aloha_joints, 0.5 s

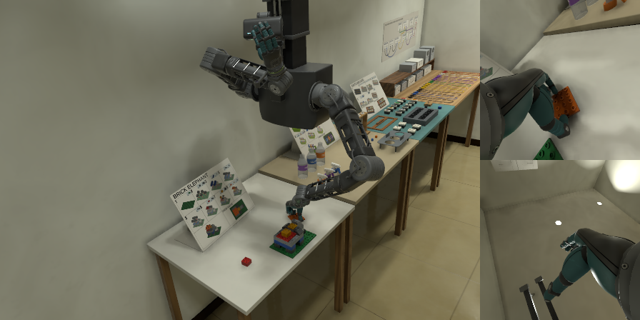R joints 126 -7 -97 93 -25 -96 -31, 396 159 1701, 11 -41 91, 63 73 25, 96, tips 15 -12 123, 21 106 124, 4 106 125, -13 107 122. L joints 36 47 -108 108 60 -28 -52, 134 93 765, 0 0 -100, 42 91 0, 34, tips 15 -13 110, 16 -80 110, 7 -43 74, -10 -40 66. Torso joints 501. Base. Camera 1350 999 1862, -62 -64 -44, -68 73 -11
[0.623, 0.815, -1.893, 1.891, 1.045, -0.485, -0.901, 0.35, 0.015, -0.013, 0.110, 0.016, -0.080, 0.110, 0.007, -0.043, 0.074, -0.010, -0.040, 0.066, 2.207, -0.125, -1.697, 1.632, -0.438, -1.680, -0.547, 1.00, 0.015, -0.012, 0.123, 0.021, 0.106, 0.124, 0.004, 0.106, 0.125, -0.013, 0.107, 0.122, 0.501, 0.000, 0.000, 0.000]

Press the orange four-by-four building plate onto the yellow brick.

[0.622, 0.814, -1.893, 1.888, 1.041, -0.486, -0.900, 0.34, 0.015, -0.013, 0.110, 0.015, -0.080, 0.111, 0.007, -0.043, 0.073, -0.010, -0.040, 0.066, 2.207, -0.125, -1.697, 1.631, -0.437, -1.679, -0.547, 1.00, 0.015, -0.012, 0.123, 0.021, 0.106, 0.124, 0.004, 0.106, 0.125, -0.013, 0.107, 0.122, 0.500, 0.000, 0.000, 0.000]
